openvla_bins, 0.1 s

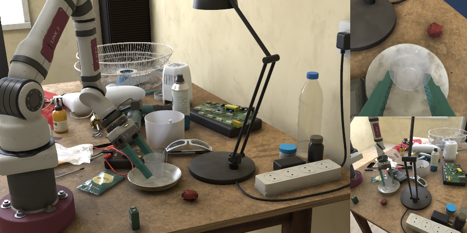R -59 134 1230, 62 79 1, -40 32 -86, 46. Camera 584, -4 -94 -34

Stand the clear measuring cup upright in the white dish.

128 131 129 128 128 128 143
